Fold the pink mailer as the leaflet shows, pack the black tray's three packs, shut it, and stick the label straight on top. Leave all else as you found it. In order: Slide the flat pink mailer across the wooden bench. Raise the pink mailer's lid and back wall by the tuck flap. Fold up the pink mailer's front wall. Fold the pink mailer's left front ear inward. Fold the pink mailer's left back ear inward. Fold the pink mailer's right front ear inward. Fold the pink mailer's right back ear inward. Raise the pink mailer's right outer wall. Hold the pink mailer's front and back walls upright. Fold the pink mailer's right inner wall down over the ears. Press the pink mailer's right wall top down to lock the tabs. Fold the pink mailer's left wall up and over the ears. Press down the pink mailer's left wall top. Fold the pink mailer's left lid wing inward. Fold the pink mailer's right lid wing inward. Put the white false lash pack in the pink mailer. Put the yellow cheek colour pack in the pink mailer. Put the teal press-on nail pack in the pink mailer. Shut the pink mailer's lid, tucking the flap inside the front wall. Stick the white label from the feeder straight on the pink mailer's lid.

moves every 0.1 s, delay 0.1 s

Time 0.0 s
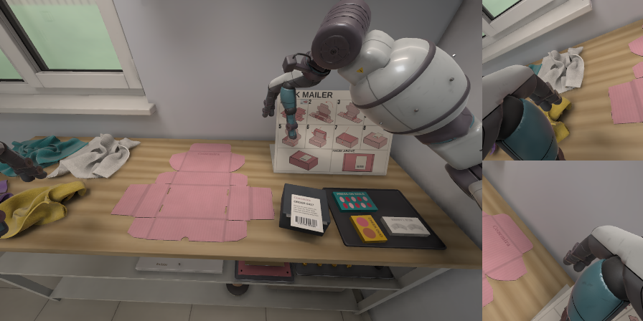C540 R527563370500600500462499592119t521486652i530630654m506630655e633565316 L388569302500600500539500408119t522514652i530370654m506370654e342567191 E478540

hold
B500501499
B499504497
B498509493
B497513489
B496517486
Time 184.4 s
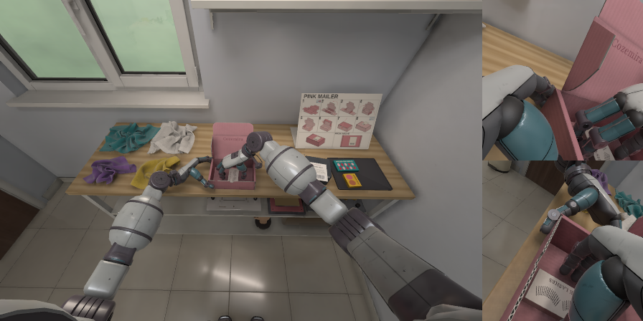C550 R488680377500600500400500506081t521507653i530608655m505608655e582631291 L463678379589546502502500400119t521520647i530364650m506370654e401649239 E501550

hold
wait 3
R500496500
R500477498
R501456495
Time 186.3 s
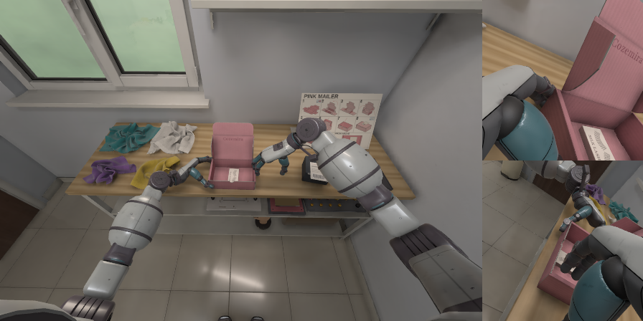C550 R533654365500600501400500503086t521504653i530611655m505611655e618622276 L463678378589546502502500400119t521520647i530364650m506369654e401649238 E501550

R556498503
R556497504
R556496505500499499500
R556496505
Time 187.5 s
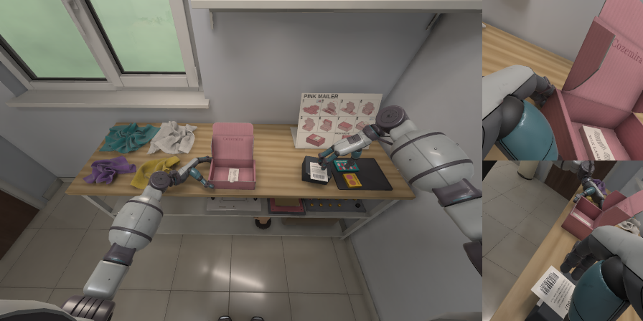C550 R603650371499600500400499498086t521504653i530611655m505611655e642604267 L463678378589547502502500400119t521520647i530364650m506369654e401649238 E501550

R555498505499498499500
R554502505499498499500
R547516504500498499500
R537532503
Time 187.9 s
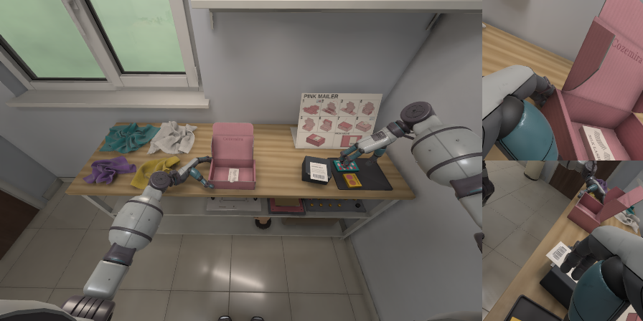C550 R627649373499600500400499495086t521504653i530611655m505611655e644598270 L463678378588547502502500400119t521520647i530364650m506369654e401649238 E501550

R521546502500499498500
R507549501
R499535500
R498514500
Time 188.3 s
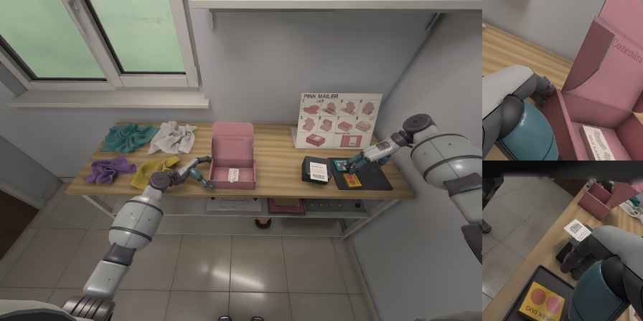C550 R637665374499600500400499493086t521504653i530611655m505611655e640600274 L463678378588547502502500400119t521520647i530364650m506369654e401649238 E501550

hold
hold
hold
hold
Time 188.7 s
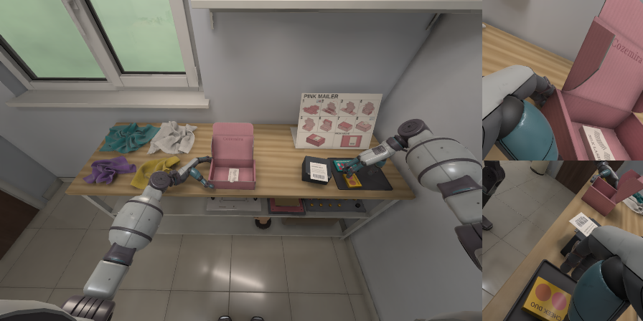C550 R637668374500600500400500493086t521504653i530611655m505611655e639601274 L463678378589547502502500400119t521520647i530364650m506369654e401649239 E501550

R499501500
R498503499
R498505499
R498506499
R497505499
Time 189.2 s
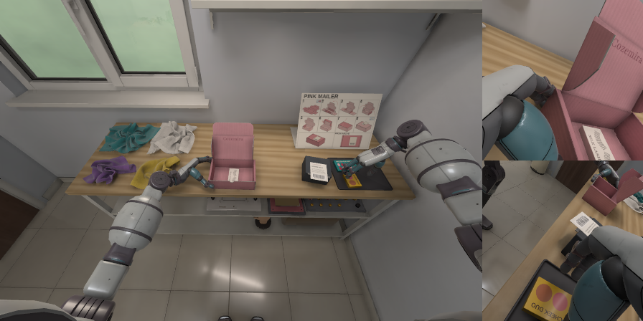C550 R637669374501600500400501493086t521504653i530611655m505611655e639602274 L463678378589546502502500400119t521520647i530364650m506369654e401649238 E501550

R497505499
R497505499
R498506498
R498506498
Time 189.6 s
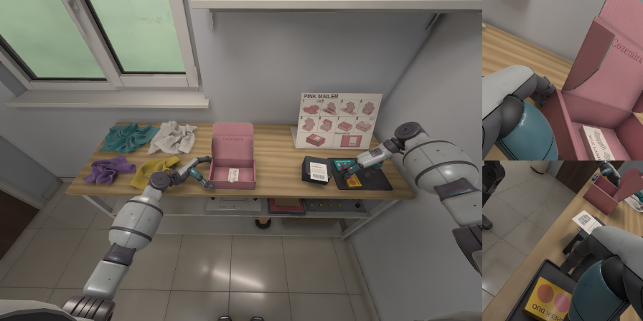C550 R635672374501600500400501493086t521504653i530611655m505611655e638603274 L463678378589547502502500400119t521520647i530364650m506369654e401649238 E501550

R498505499
R498505500
R499506500
R499506500
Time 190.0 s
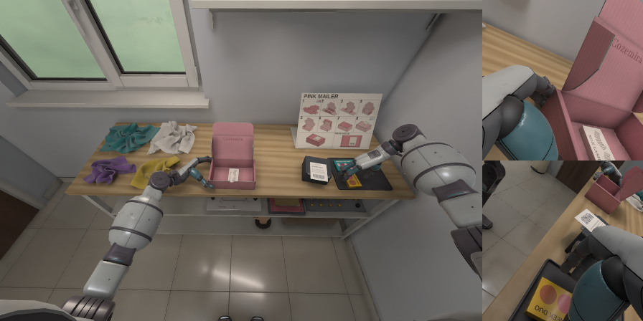C550 R635674373500600500400500493086t521504653i530611655m505611655e638604273 L463678378589547502502500400119t521520647i530364650m506369654e401649238 E501550

R499506500
R500506500
R500506500
R500506500
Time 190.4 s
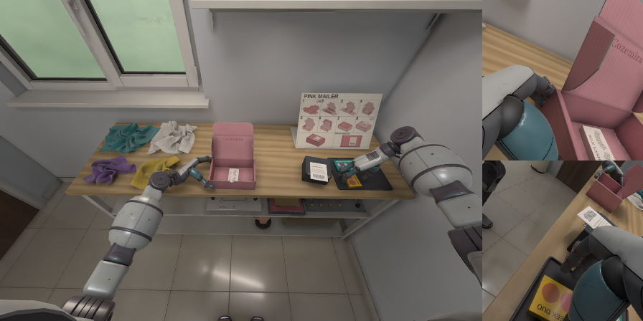C550 R634676373500600500400500493086t521504653i530611655m505611655e637605273 L463678378589547502502500400119t521520647i530364650m506369654e401649238 E501550

R500506500
R500506500
R500505500
R500506500
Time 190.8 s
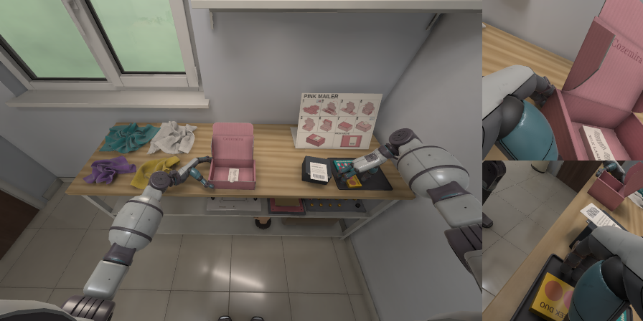C550 R634679373500600500400500493086t521504653i530611655m505611655e636605274 L463678378589547502502500400119t521520647i530364650m506369654e401649238 E501550

R500505500
R500500500
Rm500501500
hold
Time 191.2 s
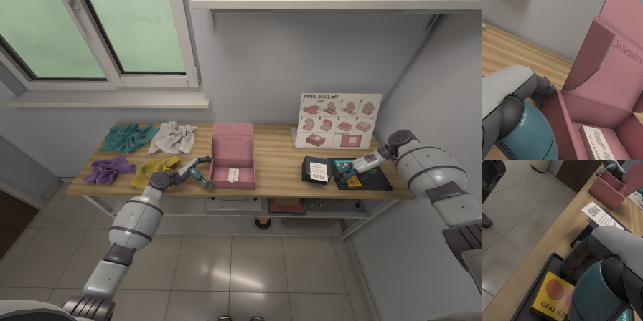C550 R634680373500600500400500493086t521504653i530611655m506610655e636606275 L463678378589546502502500400119t521520647i530364650m506369654e401649239 E501550

hold
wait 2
R501500500t500502500i500499500m500498500
Rt500505500i500496500m500495500
R501500501
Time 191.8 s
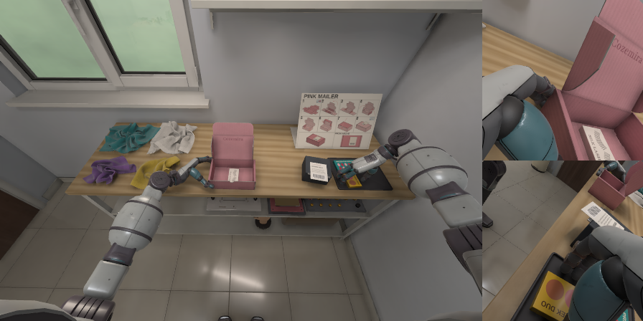C550 R634680373500600500400500493085t521505653i530611655m506611654e636606274 L463678378589547502502500400119t521520647i530364650m506369654e401649238 E501550

Rt500505500i500496500m500495500
R500499501500499501500t500504500i500495500m500495500
Rt500504500m500495500
Rt500504500i500495500m500495500
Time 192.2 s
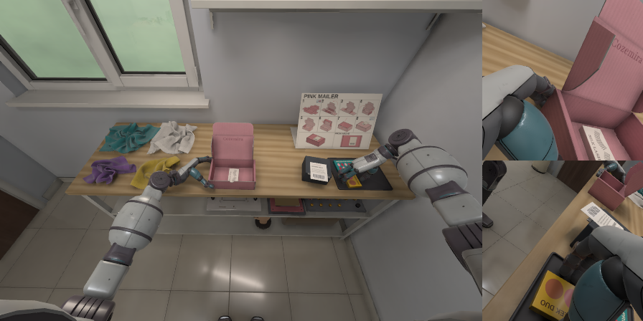C550 R635679373500600500400500492073t521511653i530605655m506604654e635605275 L463678378589547502502500400119t521520647i530364650m506369654e401649238 E501550

R500501500t500504500i500495500m500495500
Rt500504500i500495500m500495500
Rt500504500i500495500m500495500 L500500500
Rt500504500i500495500m500495500
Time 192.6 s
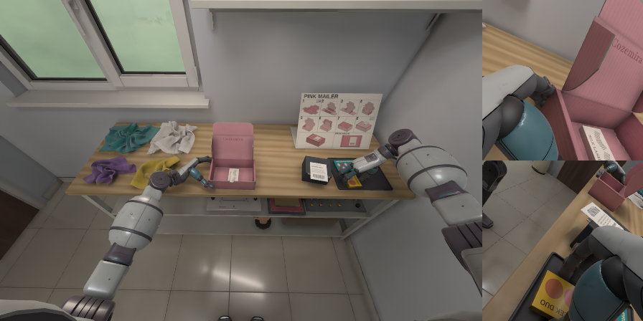C550 R635680373500600500400500492062t521516653i530599655m506598655e635605275 L463678378589546502502500400119t521520647i530364650m506369654e401649238 E501550

Rt500504500i500495500m500495500
Rt500499500i500495500m500500499
Rt500503500i500498500m500499500
Rt500510499i500496499m500497499
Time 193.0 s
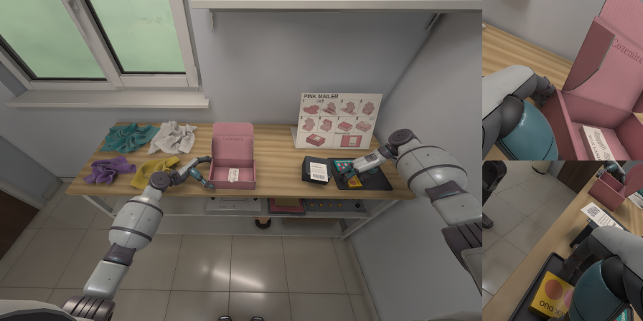C550 R635680373500600500400500492058t521516653i530594655m506595654e635605275 L463678378589546502502500400119t521520647i530364650m506369654e401649238 E501550

Rt501517498i500492498m500495499
Rt501517498i500490499m500494499
Rt501518498i500489499m500493499
R500497500
R500485500i500489498
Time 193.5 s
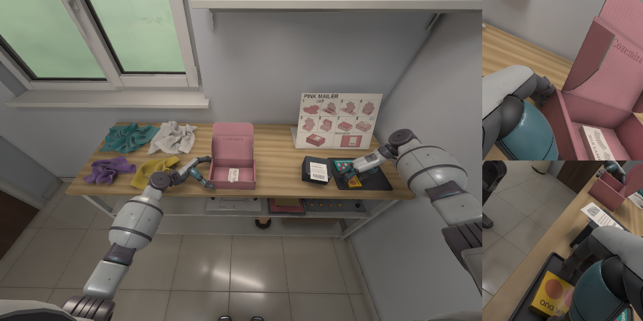C550 R634680373500600500400500492054t521519653i530593655m506594654e635605275 L463678378589546502502500400119t521520647i530364650m506369654e401649238 E501550

R500470500
R500456500
R496450500499500500500
R484452499
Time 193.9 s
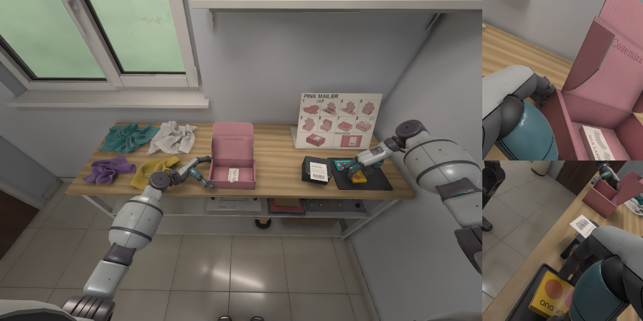C550 R634666373500600500400500492053t521519653i530593655m506593655e639603273 L463678378589546502502500400119t521520647i530364650m506369654e401649238 E501550

R469461498
R455479497500501500500
R448491497e499509491
R444500495500501501500e495512493
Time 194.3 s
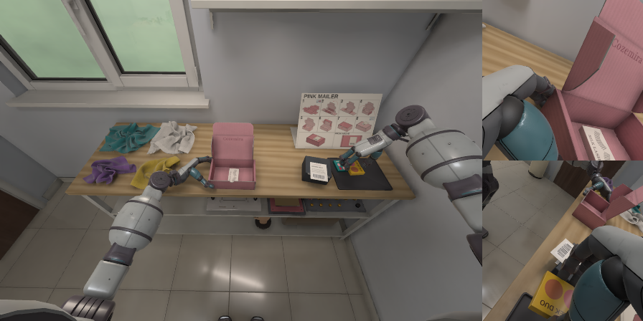C550 R620652372501600500400501493053t521519653i530593655m506593655e642601269 L463678378589546502502500400119t521520647i530364650m506369654e401649239 E501550

R444501496e493513496
R443503496
R443503495500501501500
R444501496500502501500
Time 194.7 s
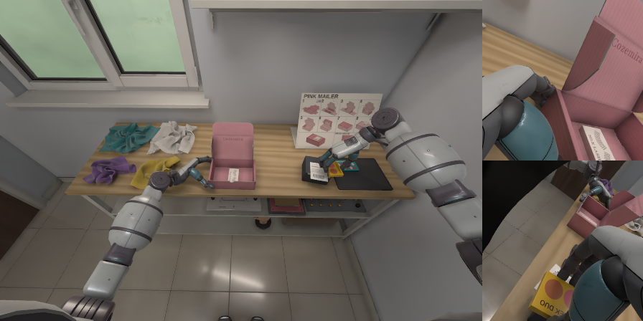C550 R597653370501600500400501494053t521519653i530593655m506593655e639606267 L463678378589546502502500400119t521520647i530364650m506369654e401649238 E501550

R445502496
R444503495500501501500
R444502495500502501500
R444501496500503501500
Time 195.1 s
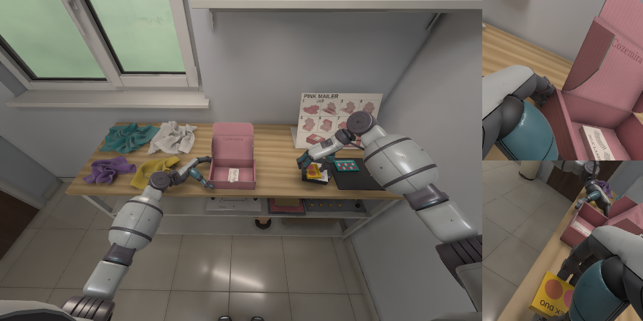C550 R573654367501600500400501496053t521519653i530593655m506593655e633613268 L463678378589546502502500400119t521520647i530364650m506369654e401649238 E501550

R444502496
R444502495500502501500
R445501496501502501500
R445501497501502501500
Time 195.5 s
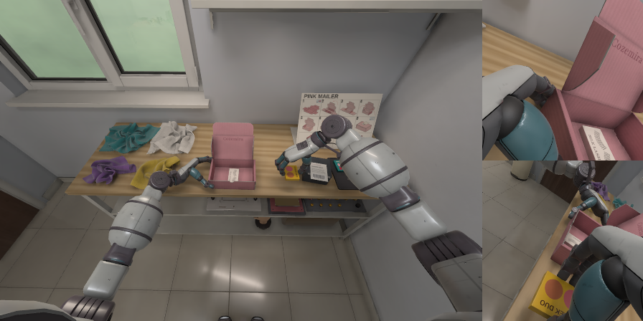C550 R550654365500600499400500500053t521519653i530593655m506593655e625619271 L463678378589547502502500400119t521520647i530364650m506369654e401649238 E501550

R444501499500502500500
R444501500500502500500
R444500501
R444499501501501501500
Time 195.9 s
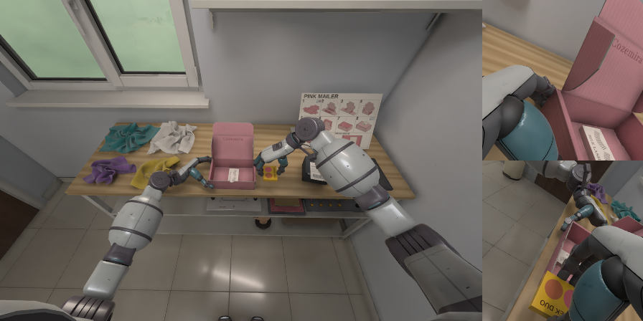C550 R526655365501600499400501503053t521519653i530593655m506593655e614624277 L463678378589547502502500400119t521520647i530364650m506369654e401649238 E501550

R444499503
R446502508500501501500
R447505514500502500500
R450508521
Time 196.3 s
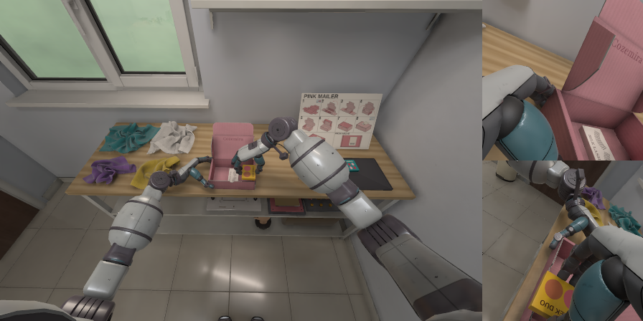C550 R503655367500600499400500504053t521519653i530593655m506593655e600628285 L463678378588547502502500400119t521520647i530364650m506369654e401649238 E501550

R455509524
R473505518
hold
R502500500
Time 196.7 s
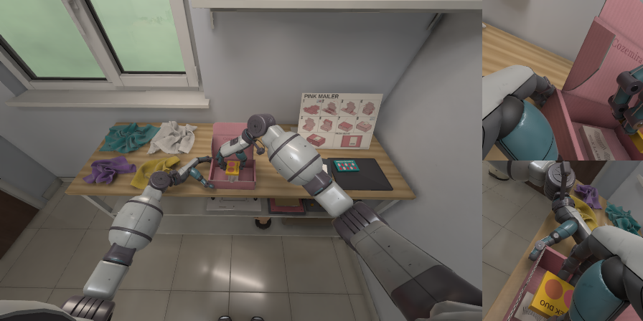C550 R488658374501600499400501505053t521519653i530593655m506593655e584627294 L463678378589546502502500400119t521520647i530364650m506369654e401649238 E501550

R502500499
hold
hold
hold
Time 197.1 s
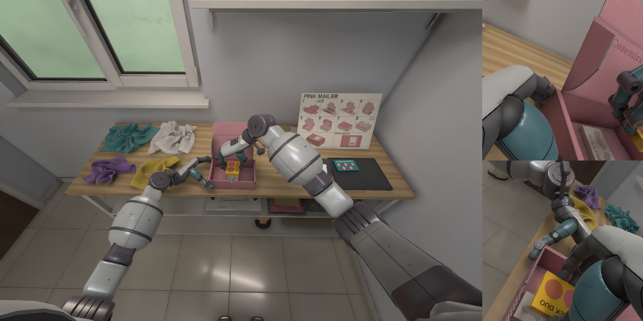C550 R488658375500600500400500505053t521519653i530593655m506593655e584628294 L463678378588547502502500400119t521520647i530364650m506369654e401649238 E501550

R500500500
hold
hold
R500517502
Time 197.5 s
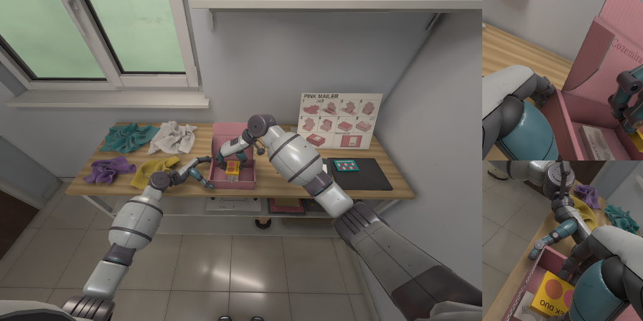C550 R488658375500600500400500505053t521519653i530593655m506593655e584628294 L463678378589547502502500400119t521520647i530364650m506369654e401649238 E501550

R499534503t502517497m500493498
R500540501
R500531501
R500523500
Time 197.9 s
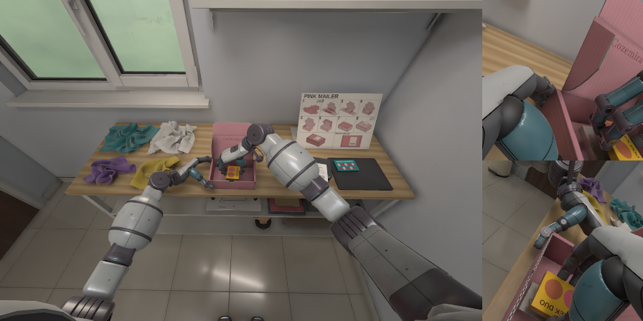C550 R488670375500600499400500505053t522519653i530593655m506593654e583630291 L463678378589547502502500400119t521520647i530364650m506369654e401649238 E501550

R500516499
R500507500
hold
hold
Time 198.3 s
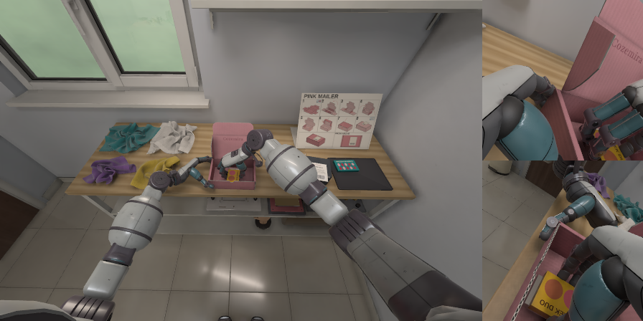C550 R488676375500600500400500505053t522519653i530593655m506593654e582632290 L463678378589547502502500400119t521520647i530364650m506369654e401649238 E501550

hold
hold
hold
R501499499
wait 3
Rt500509499i500495499m500497499
Rt500499500i500499500m500499500
Ri500501500m500501500
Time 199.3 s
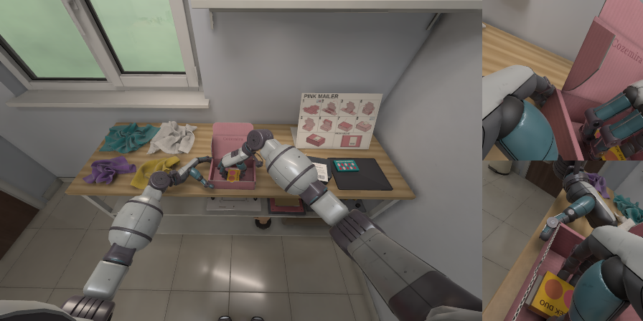C550 R488676375500600500400500505054t522518653i530593655m506593654e582632289 L463678378589546502502500400119t521520647i530364650m506369654e401649238 E501550

hold
Rt500501500i500501500m500501500
Rt500499500i500501500m500501500
Rt500496500i500505500m500506500
Rt500492500i500511500m500510500
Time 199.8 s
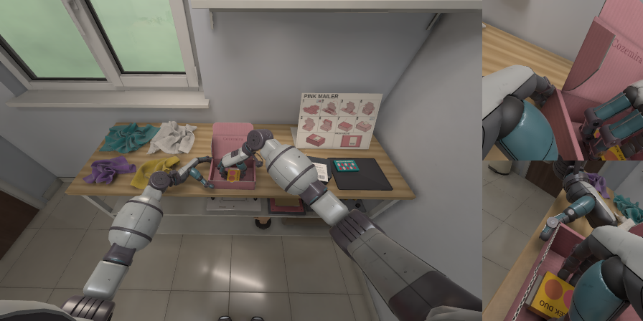C550 R488676375500600500400500505059t522516653i530595655m506595654e582632290 L463678378589546502502500400119t521520647i530364650m506369654e401649238 E501550

Rt500491500i500512500m500511500
Rt500491500i500511500m500511500
Rt500491500i500510500m500511500
Rt500490500i500510500m500511500
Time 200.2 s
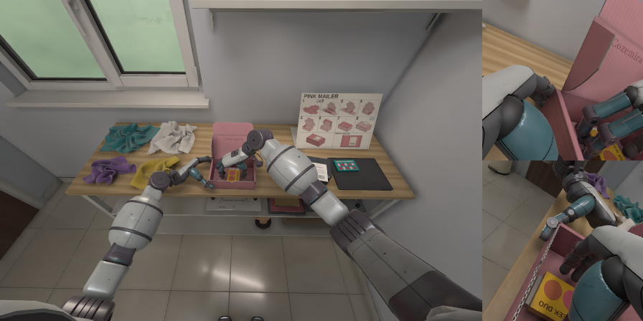C550 R488676375500600500400500505083t522505653i530610655m505609655e582632290 L463678378589546502502500400119t521520647i530364650m506369654e401649238 E501550

Rt500489500i500510500m500511500
Rt500489500i500508500m500511500
Rt500490499i499506501m500511500
Ri499505500m500508500
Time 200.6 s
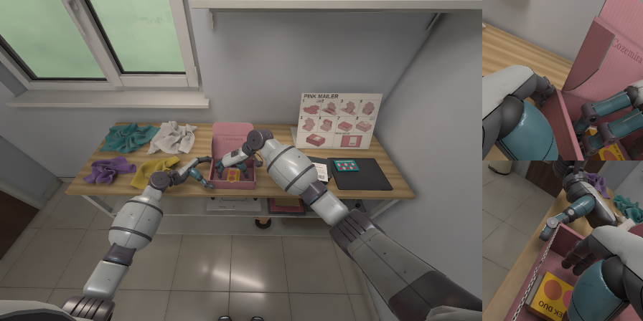C550 R488676375500600500400500505112t521491653i530622655m505624655e582632290 L463678378589546502502500400119t521520647i530364650m506369654e401649238 E501550

Ri500506499
hold
hold
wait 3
R500488499
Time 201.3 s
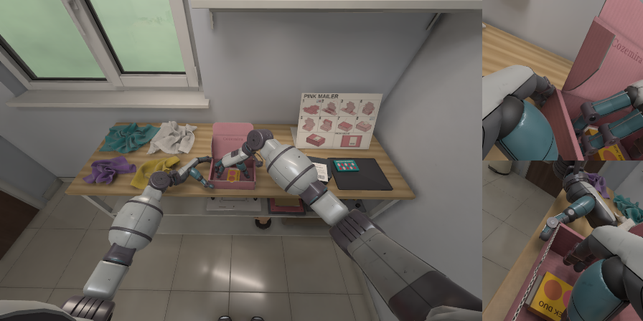C550 R488676375500600500400500505119t521487652i530629654m505629655e582632290 L463678378589546502502500400119t521520647i530364650m506369654e401649238 E501550

R500465498
R506450494500502500500
R516452488500506500500
R529467482499511500500
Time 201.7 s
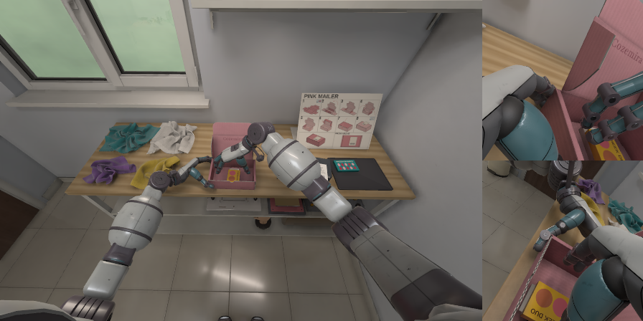C550 R489664374500600500400500506119t521487652i530629654m505630655e585629291 L463678378589546502502500400119t521520647i530364650m506369654e401649238 E501550

R540482479499516500500
R544494481500519501500
R542499488500520501500e530508464
R538500494499520500500e523506469
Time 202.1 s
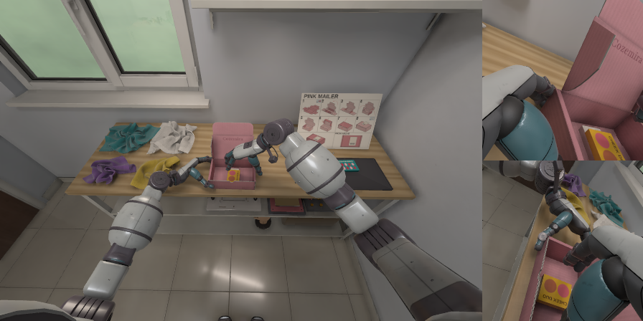C550 R503654367500600500404500527119t521487652i530629654m505630655e599631281 L463678378589546502502500400119t521520647i530364650m506369654e401649238 E501550

R535500498499520499500
R534501499500519499500
R534501499500519500500
R535501498500520500500
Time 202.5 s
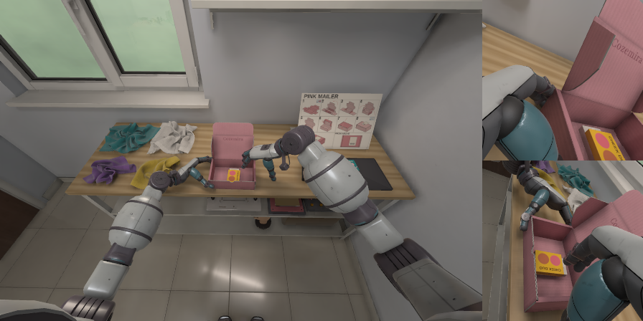C550 R519654365500600500416500554119t521487652i530629654m505630655e609633269 L463678378589546502502500400119t521520647i530364650m506369654e401649238 E501550

R535500498500520499500
R536500500500520499500
R539499503500520499500
R544499508500519499500
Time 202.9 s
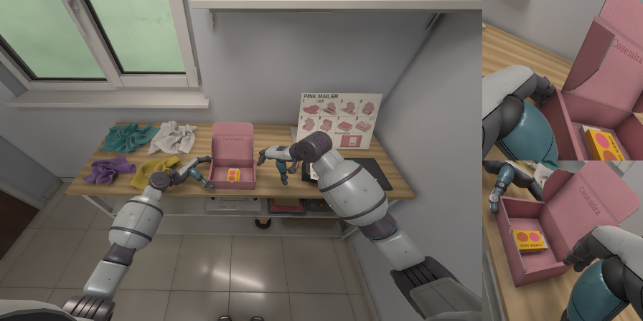C550 R534654365499600500435500576119t521487652i530629654m505630655e615634259 L463678378589546502502500400119t521520647i530364650m506369654e401649238 E501550

R550497513500518499500e510498486
R553497516500518499500
R554497518500517499500
R555497519500517499500
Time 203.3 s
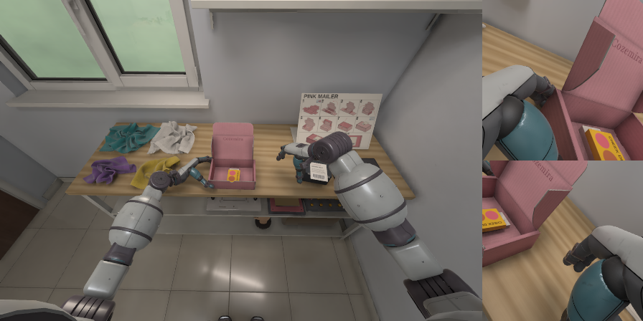C550 R554653370499600499458500591119t521487652i530629654m505630655e620633253 L463678379589546502502500400119t521520647i530364650m506369654e401649239 E501550

R555497519500517499500
R553496518501517499500
R550496517501518499500
R544497515500519499500
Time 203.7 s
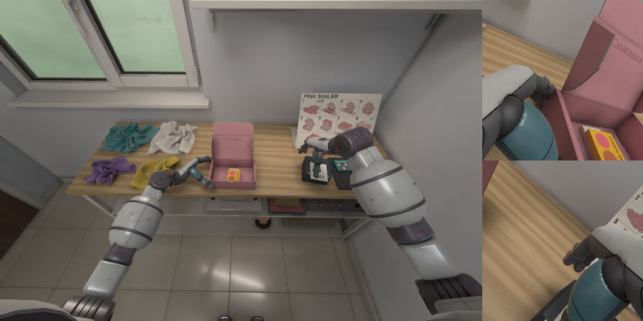C550 R577652378499600499481500598119t521487652i530629654m505630655e624630251 L463678378589546502502500400119t521520647i530364650m506369654e401649238 E501550

R537498513500520499500
R530498512500520499500
R526498510500520499500
R523498509501520499500
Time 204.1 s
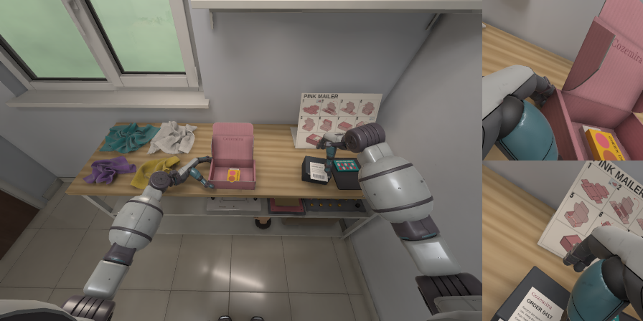C550 R593651384499600499510501600119t521487652i530629654m505630655e623630253 L463678378589547502502500400119t521520647i530364650m506369654e401649239 E501550

R521499507500520499500
R520498507500520499500
R521497508500520498500
R520499508500519499500
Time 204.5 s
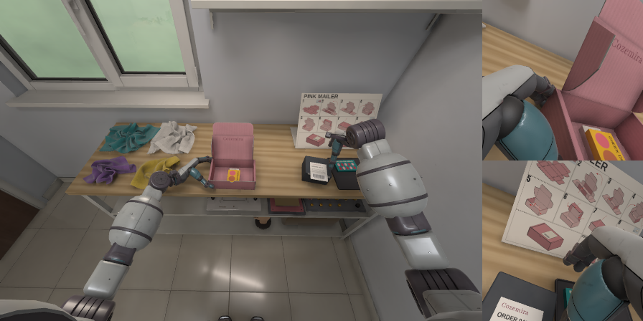C550 R603650387499600500538501592119t521487652i530629654m505630655e619632256 L463678378589547502502500400119t521520647i530364650m506369654e401649239 E501550

R520499508500519499500
R520499508500520499500
R520498508500520499500
R520499508500520499500
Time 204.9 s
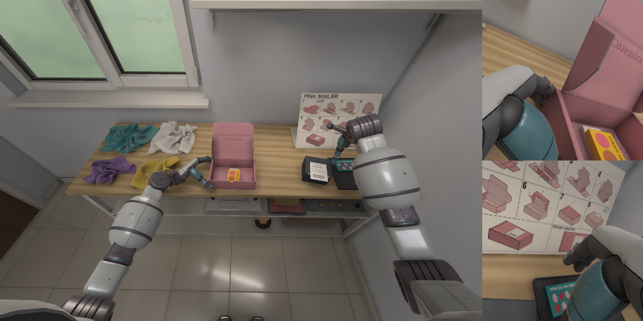C550 R612649390499600500563501578119t521487652i530629654m505630655e614633262 L463678378588547502502500400119t521520647i530364650m506369654e401649239 E501550

R520498508500520499500
R520498508499520499500
R520498508499519499500
R520499508499519499500
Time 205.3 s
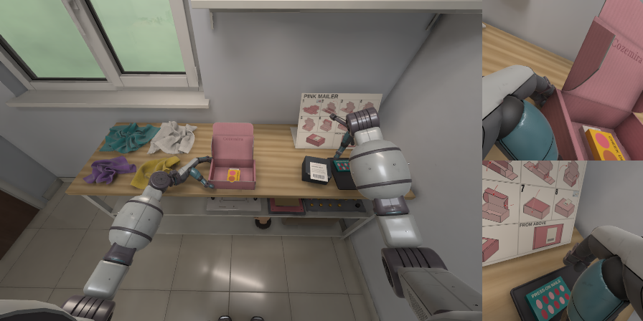C550 R621649393499600500583501556119t521487652i530629654m505630655e609633269 L463678378588547502502500400119t521520647i530364650m506369654e401649239 E501550

R520499508500520499500
R520500509500520498500
R520503508500520499500e493490522
R520511507500519499500
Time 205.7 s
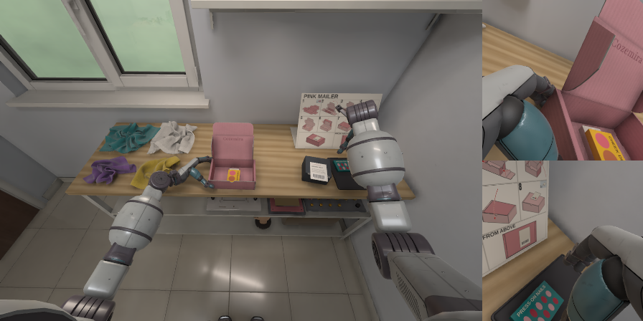C550 R630648397499600500595501530119t521487652i530629654m505630655e604630278 L463678378588547502502500400119t521520647i530364650m506369654e401649239 E501550

R520523507500518499500
R514538505499513499500
R506549503500507499500
R501544501
